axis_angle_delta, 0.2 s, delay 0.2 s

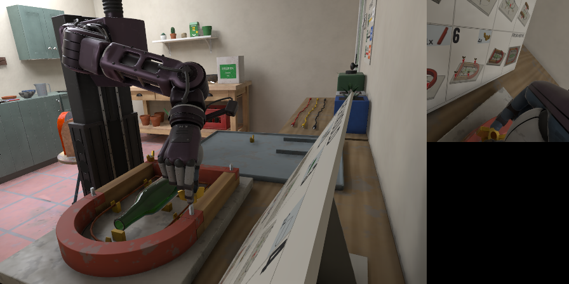R 643 -363 104, 1 -3 -100, 42 -91 3, 4, tips 13 28 105, 13 51 105, 6 38 52, -9 35 47, -18 35 43. Base. Camera 919 -683 321, -55 78 -29, 83 56 -6

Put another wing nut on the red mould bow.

position: -0.3 -0.1 -0.5; rotation: 1.00 -0.03 0.00 1.2; gripper: 0.0; thumb: 0.1 1.3 -0.4; index: 0.2 -1.3 -0.5; ring: 0.0 0.0 0.0; little: 0.0 0.0 0.0
base: 0.0 0.0 0.0
